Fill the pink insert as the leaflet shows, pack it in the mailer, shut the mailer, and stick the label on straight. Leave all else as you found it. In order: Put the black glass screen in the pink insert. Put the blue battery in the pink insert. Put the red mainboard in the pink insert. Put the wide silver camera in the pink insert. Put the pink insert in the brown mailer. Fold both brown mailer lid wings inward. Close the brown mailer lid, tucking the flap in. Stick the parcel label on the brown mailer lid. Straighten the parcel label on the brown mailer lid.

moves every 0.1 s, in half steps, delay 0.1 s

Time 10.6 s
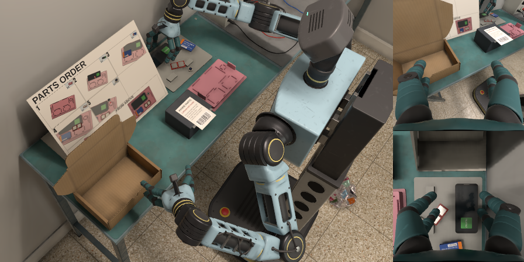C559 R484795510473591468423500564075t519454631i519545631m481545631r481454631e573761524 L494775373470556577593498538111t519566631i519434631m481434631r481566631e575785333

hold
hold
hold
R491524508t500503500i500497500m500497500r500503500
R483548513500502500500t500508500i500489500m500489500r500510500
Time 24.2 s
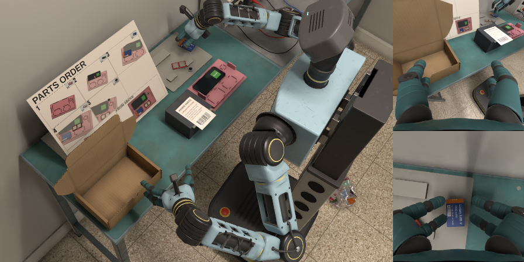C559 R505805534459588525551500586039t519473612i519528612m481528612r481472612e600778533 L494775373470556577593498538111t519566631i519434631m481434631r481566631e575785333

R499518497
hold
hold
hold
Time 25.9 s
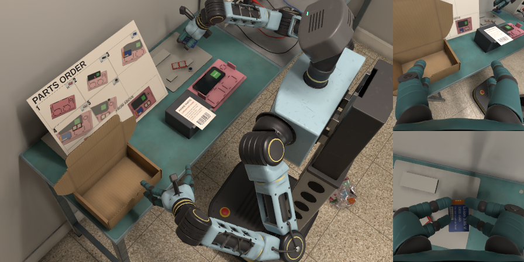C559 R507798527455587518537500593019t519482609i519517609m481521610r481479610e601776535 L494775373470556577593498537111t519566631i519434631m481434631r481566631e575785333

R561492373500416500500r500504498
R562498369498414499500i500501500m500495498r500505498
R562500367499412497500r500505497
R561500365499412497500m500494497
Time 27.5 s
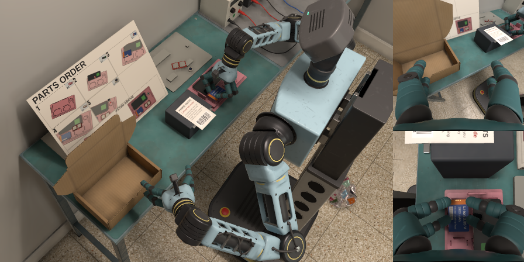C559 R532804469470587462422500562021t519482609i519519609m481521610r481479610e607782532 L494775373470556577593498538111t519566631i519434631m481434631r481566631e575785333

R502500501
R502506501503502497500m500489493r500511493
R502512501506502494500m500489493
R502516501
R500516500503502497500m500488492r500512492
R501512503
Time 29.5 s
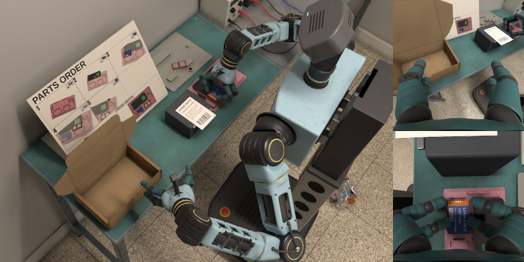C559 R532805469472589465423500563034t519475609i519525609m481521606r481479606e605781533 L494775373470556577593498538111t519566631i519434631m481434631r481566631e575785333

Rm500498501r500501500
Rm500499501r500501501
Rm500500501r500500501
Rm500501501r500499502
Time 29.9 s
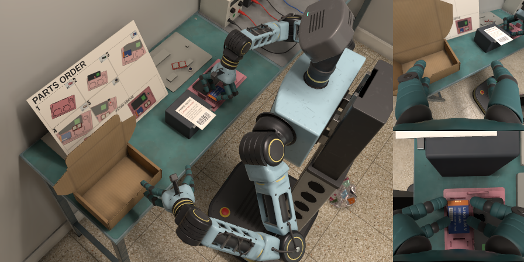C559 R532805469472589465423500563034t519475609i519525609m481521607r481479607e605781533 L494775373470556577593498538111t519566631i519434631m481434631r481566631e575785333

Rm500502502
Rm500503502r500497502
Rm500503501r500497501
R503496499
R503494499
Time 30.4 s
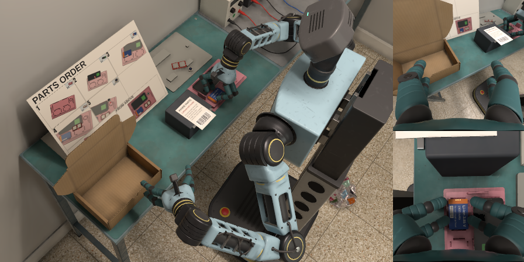C559 R532805469472589465423500563034t519475609i519525609m481524609r481476609e605781533 L494775373470556577593498538111t519566631i519434631m481434631r481566631e575785333

hold
R502496501
hold
hold
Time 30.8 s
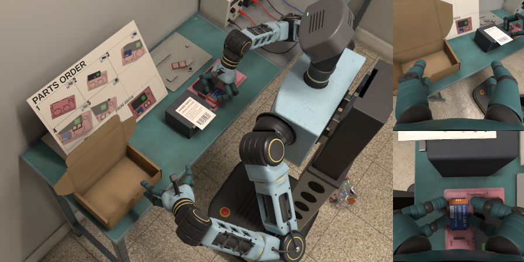C559 R532805469472589465423500563034t519475609i519525609m481525609r481475609e605781533 L494775373470556577593498538111t519566631i519434631m481434631r481566631e575785333

hold
R501474503t500501500i500499500
R496454507500504500500
R470448532500518500500
R439460561501534498500
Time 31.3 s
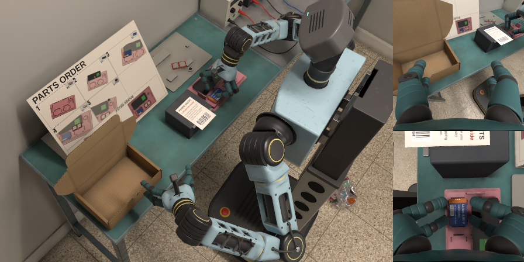C559 R531800470471589466424500565032t519476609i519524609m481525609r481475609e602780533 L494775373470556577593498538111t519566631i519434631m481434631r481566631e575785333

R413478588501546498500
R399488603501554498500
R393494607503556499500
R393498609503558499500
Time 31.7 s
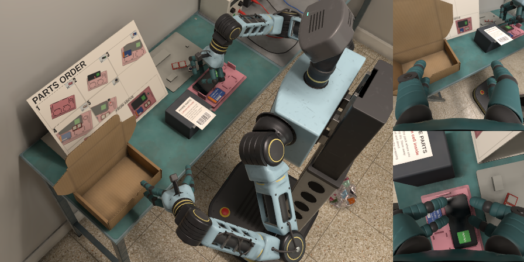C559 R516797485465590474444502583032t519476609i519524609m481525609r481475609e597777533 L494775373470556577593498538111t519566631i519434631m481434631r481566631e575785333

R393500609504558499500
R397504604504556501500
R416520583504546501500
R441534560504534501500
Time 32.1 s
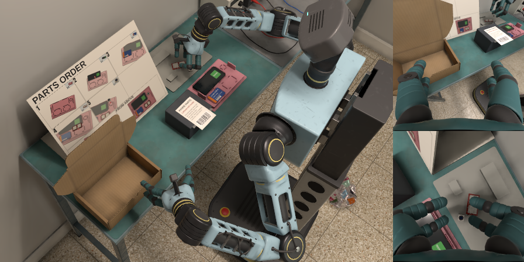C559 R499798502460591486470501596032t519476609i519524609m481525609r481475609e590774531 L494775373470556577593498538111t519566631i519434631m481434631r481566631e575785333

R469532534
R488520517
hold
hold
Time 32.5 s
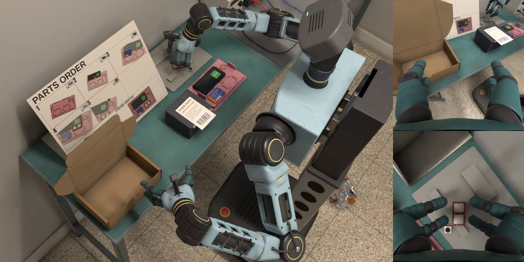C559 R495802506459591491478500598032t519476609i519524609m481525609r481475609e588775529 L494775373470556577593498538111t519566631i519434631m481434631r481566631e575785333

hold
R504512501503502492500
R506522500503502484500
R506534500503502478500
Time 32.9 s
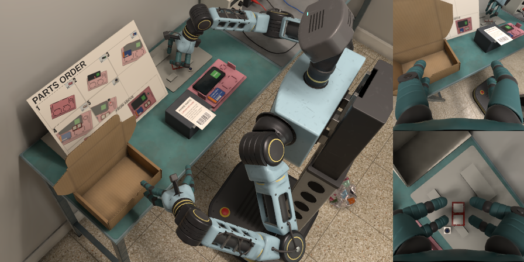C559 R495803506462592492479500598032t519476609i519524609m481525609r481475609e587774529 L494775373470556577593498538111t519566631i519434631m481434631r481566631e575785333

R506536500503502480500
R506534502503502486500
R504528501
R504518501
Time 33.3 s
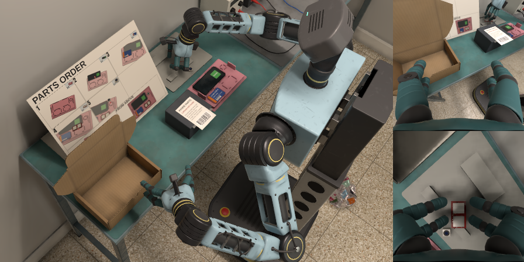C559 R496809506470595494480500598032t519476609i519524609m481525609r481475609e585774527 L494775373470556577593498538111t519566631i519434631m481434631r481566631e575785333

R504510501501500498500
hold
hold
hold
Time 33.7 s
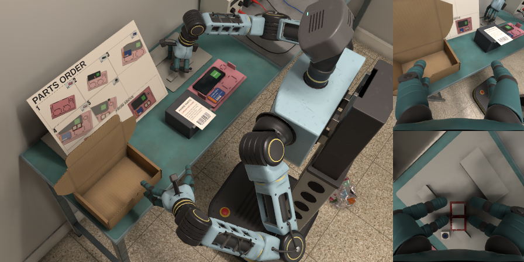C559 R496810506471596494480500598032t519476609i519524609m481525609r481475609e585775527 L494775373470556577593498538111t519566631i519434631m481434631r481566631e575785333

Rt500505500i500490500m500489500r500511500
R503500499
Rt500505500i500495500m500495500r500505500e501494504
Rt500505500i500496500m500498500r500504500
Rt500505500m500500499r500500499
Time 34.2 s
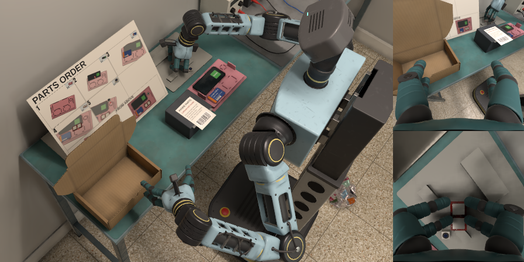C559 R496810506471596494480500598018t519482609i519516609m481518609r481483609e585774527 L494775373470556577593498537111t519566631i519434631m481434631r481566631e575785333

Rt500500499i500497499m500497499r500502499
Rt500500498i500496497m500494497r500505497
Rt500501498i500494496m500492496r500507496
Rt500502498
Ri500497498
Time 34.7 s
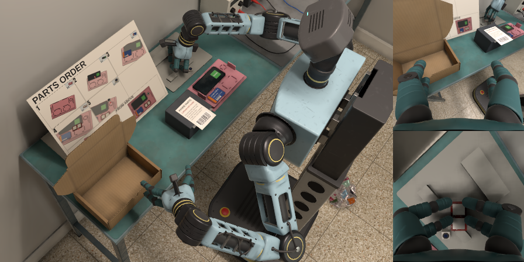C559 R496810506471596494480500598011t519484607i519511607m481518609r481483609e584774527 L494775373470556577593498538111t519566631i519434631m481434631r481566631e575785333

hold
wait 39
R501496503
R501488503
R502472501
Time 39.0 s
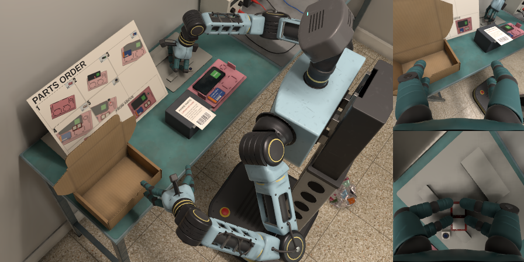C559 R496810506472596494480500598008t519485606i519509605m481517609r481483609e584774527 L494775373470556577593498538111t519566631i519434631m481434631r481566631e575785333

R502450501
R517436493499494502500
R542430483497484503500
R574440470496470505500
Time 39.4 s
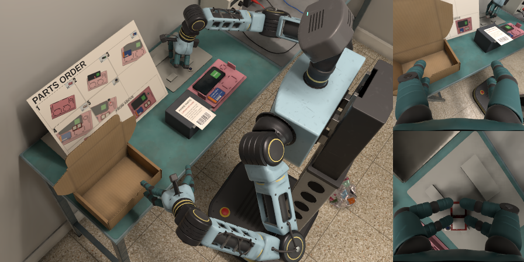C559 R498802505471595493478500597008t519485606i519509605m481517609r481483609e585772529 L494775373470556577593498537111t519566631i519434631m481434631r481566631e575785333

R603462457496458507500
R623482449496450507500
R633496444495446509500
R636500441493444508500e603514533
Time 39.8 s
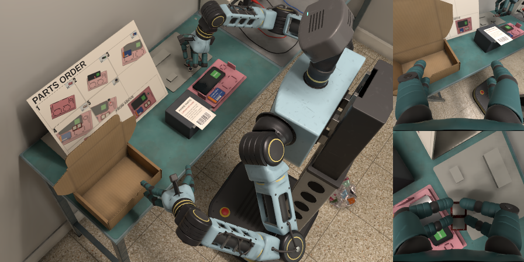C559 R515797498469594484455500589008t519485606i519509605m481517609r481483609e597774534 L494775373470556577593498537111t519566631i519434631m481434631r481566631e575785333

R639502440494442506500
R634506442494444506500
R629516445494446506500
R605532453494456504500
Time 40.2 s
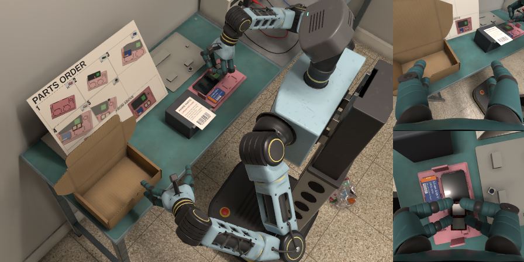C559 R535798489470591473431499572008t519485606i519509605m481517609r481483609e614775539 L494775373470556577593498537111t519566631i519434631m481434631r481566631e575785333

R572550468495470502500
R540550482
R517536493
R507518498
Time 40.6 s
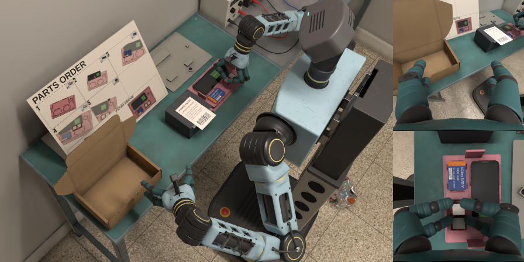C559 R544805484473590467422499563008t519485606i519509605m481517609r481483609e623776539 L495774373470556577593498537111t519566631i519434631m481434631r481566631e575785333

hold
hold
hold
R502506501503500497500
R500512500508500496500
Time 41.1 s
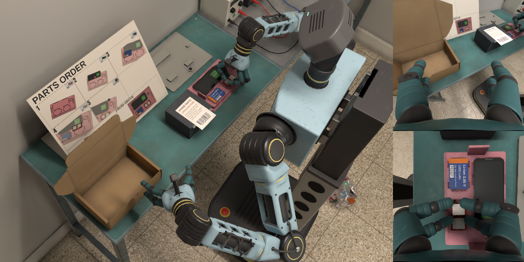C559 R545806485474591467422500562008t519485606i519509605m481517609r481483609e623776539 L494775373470556577593498537111t519566631i519434631m481434631r481566631e575785333

R500516500
R501514498
hold
hold
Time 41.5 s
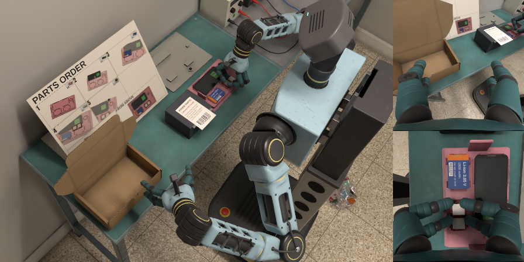C559 R544808484475592470422499562008t519485606i519509605m481517609r481483609e622777538 L494775373470556577593498538111t519566631i519434631m481434631r481566631e575785333

R502502501
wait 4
R500498500t500499501i500503501m500495497r500505497
Rt500495502i500509503m500500499r500499499
Rt500493503i500512504m500504500r500496500
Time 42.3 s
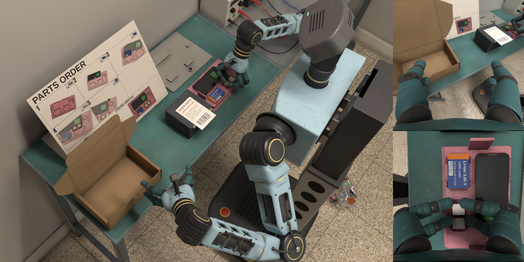C559 R544808485475592470422499562009t519485607i519510606m481517609r481483609e622777538 L494775373470556577593498538111t519566631i519434631m481434631r481566631e575785333

R503498499t500494502m500505500r500495500
hold
hold
hold
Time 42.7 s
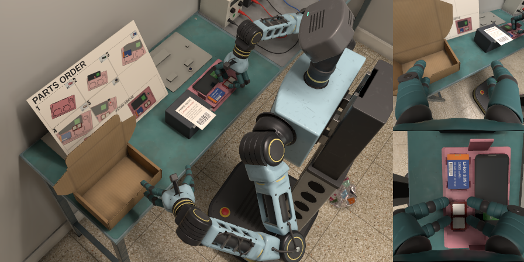C559 R544808484475592470422499562027t519478609i519521609m481522609r481478609e622777538 L494775373470556577593498538111t519566631i519434631m481434631r481566631e575785333

Ri500501500
R502498501
R502496501
R500494500
R500494500
R500494500
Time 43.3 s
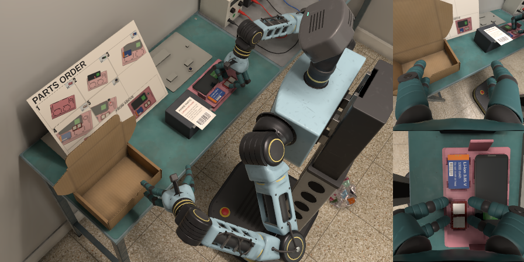C559 R544807484475592470422499562028t519478609i519522609m481522609r481478609e622777538 L494775373470556577593498538111t519566631i519434631m481434631r481566631e575785333

hold
hold
hold
hold
R502478501t500501499i500498499m500498499r500502499
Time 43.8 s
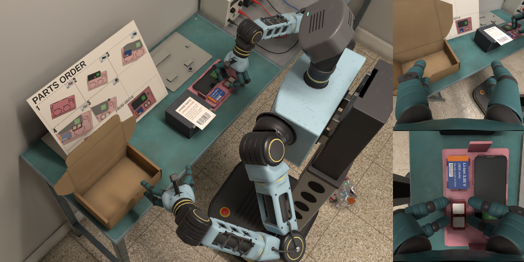C559 R544807484475592470422499562028t519478609i519522609m481522609r481478609e622777538 L494775373470556577593498538111t519566631i519434631m481434631r481566631e575785333

R499458502t500505497i500492496m500492496r500507496
R478444509500510500500t500502499i500497499m500497499r500503499
R453444520498522499500t500505498i500492496m500492496r500508496
R421458534497536501500t500500501i500499501m500499501r500501501
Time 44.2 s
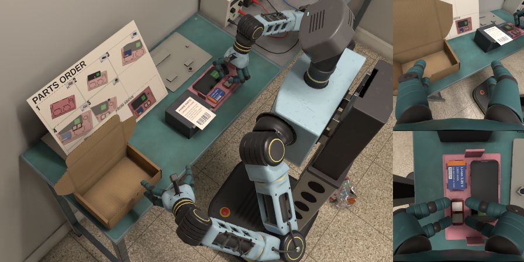C559 R542800486474592471425499566019t519481607i519517607m481517607r481482607e617776539 L495774373470556577593498538111t519566631i519434631m481434631r481566631e575785333

R398476545497548501500t500504498i500493497m500493497r500506497
R383490551499554504500t500500501i500499501m500499501r500500501
R379498551499558504500t500500501i500503502m500502502r500498502
R379500551499558504500t500499502m500504503
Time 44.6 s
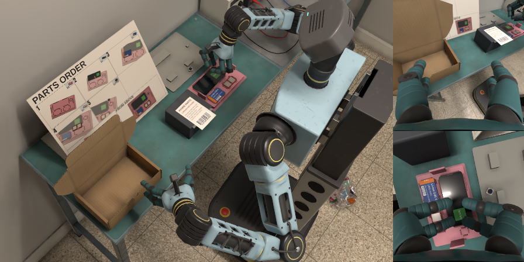C559 R524797493467592477445500583014t519483608i519514607m481514607r481485607e606776536 L494775373470556577593498538111t519566631i519434631m481434631r481566631e575785333

R385504552499556504500
R407514542501546504500
R433524530501534504500r500499501
R463524517
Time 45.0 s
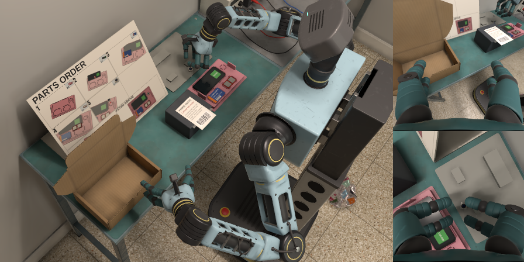C559 R508799500461591486468501595018t519483609i519517609m481517609r481483608e596776533 L494775373470556577593498538111t519566631i519434631m481434631r481566631e575785333

hold
hold
R502502501501502503500
hold
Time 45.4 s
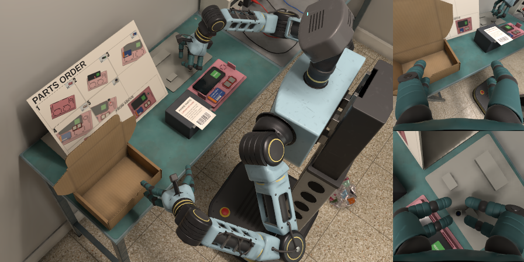C559 R505801501460591488472500596019t519483609i519517609m481517609r481482609e595777532 L494775373470556577593498538111t519566631i519434631m481434631r481566631e575785333

hold
hold
R502514501500506500500t500501499i500498499m500498499r500502499
R502528501500510500500t500504498i500493497m500493496r500507496
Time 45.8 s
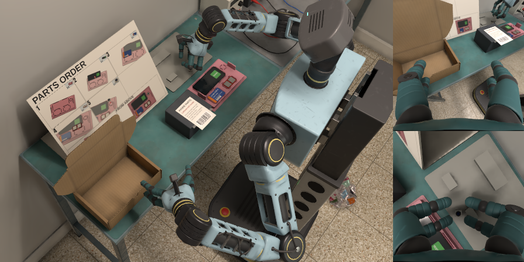C559 R505801501459591489473500596018t519483609i519517609m481517609r481483609e596777532 L494775373470556577593498538111t519566631i519434631m481434631r481566631e575785333

R503538499500512500500t500502500i500497499m500497499r500503499
R503538499500510500500t500505498i500492496m500492496r500508496
R503534499t500500501i500499501m500499501r500501501
R502526501500504500500t500504499i500494498m500494498r500506498
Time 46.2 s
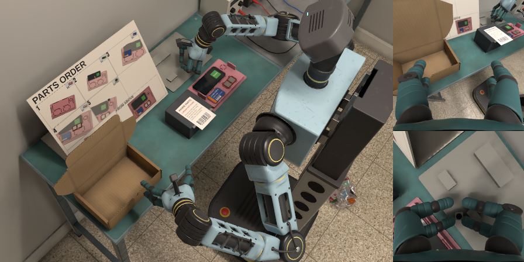C559 R505807501459591491479500598008t519487607i519511606m481510606r481489606e597780531 L494775373470556577593498538111t519566631i519434631m481434631r481566631e575785333

R502516501t500499502i500504503m500504503r500496503
hold
hold
hold
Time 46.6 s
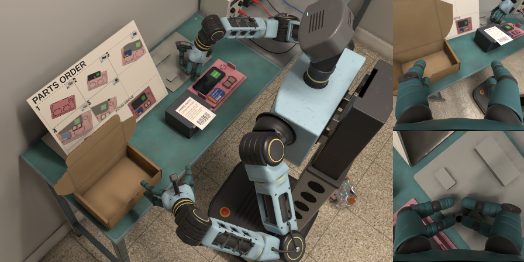C559 R505809501459591491479500598012t519486609i519514609m481514609r481486609e597781530 L494775373470556577593498537111t519566631i519434631m481434631r481566631e575785333

hold
R502500501t500505500i500495500m500495500r500505500
Ri500495500m500495500r500505500
Rt500505500m500495500
R503500499t500505500i500495500m500495500r500505500
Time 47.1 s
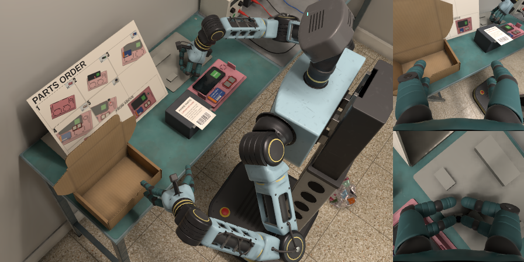C559 R505809501459591491479500598003t519491609i519510609m481511609r481489609e597781530 L494775373470556577593498538111t519566631i519434631m481434631r481566631e575785333

Rt500505500i500495500m500500499r500500499
Rm500500499r500500499
Rt500500499i500500499m500497498r500502498
R502490501t500500498i500499498m500496498r500504498
R504480501e497488508
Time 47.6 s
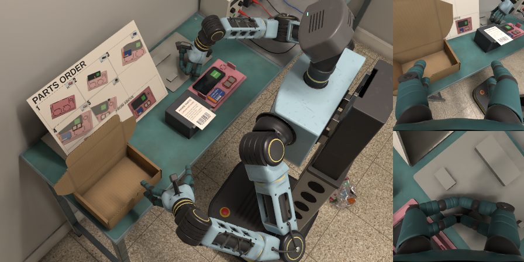C559 R505809501459591491479500598000t519494609i519508609m481511609r481489609e597781530 L494775373470556577593498538111t519566631i519434631m481434631r481566631e575785333

R504458501t500502499i500497498m500495497r500505497
R510442501500496500500t500501500i500498499r500504498
R538436500500478500500i500499500m500496498
R571442501500458500500
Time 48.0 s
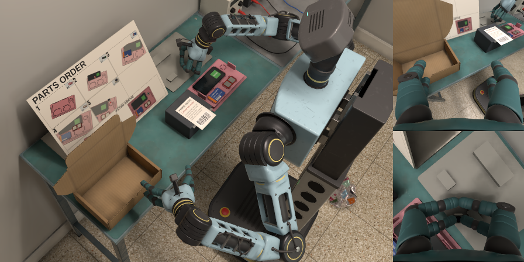C559 R506803501459591491478500598000t519494608i519507608m481510610r481489610e597778532 L494775373470556577593498538111t519566631i519434631m481434631r481566631e575785333

R605460502500438500500
R626480501500424500500i500499499
R637498502500418500500
R631512500498418499500
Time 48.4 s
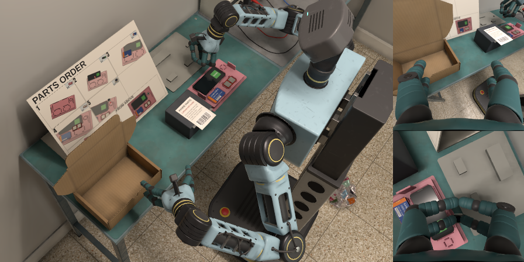C559 R522797501463591479449499586000t519494609i519507609m481511610r481489610e611775538 L494775373470556577593498537111t519566631i519434631m481434631r481566631e575785333

R602530499499436497500
R568544498499458497500
R536540500499478497500
hold
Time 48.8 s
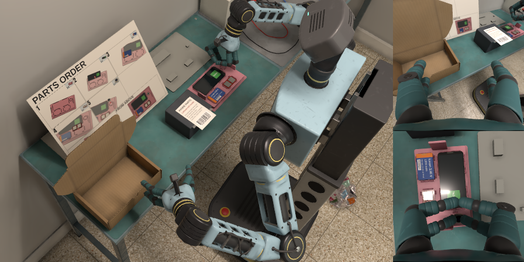C559 R537802501472591468424499564000t519494609i519508608m481511610r481489610e623774540 L495774373470556577593498537111t519566631i519434631m481434631r481566631e575785333

hold
hold
hold
R503500499
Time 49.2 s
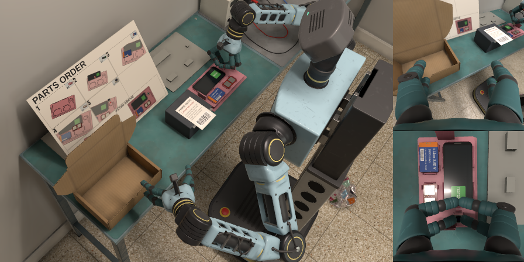C559 R538804501474591467422500562000t519494609i519508608m481511610r481489610e624774540 L494775373470556577593498537111t519566631i519434631m481434631r481566631e575785333

R502504501
R500510500499500502500
R500516500497500501500
R500516500
R502514501
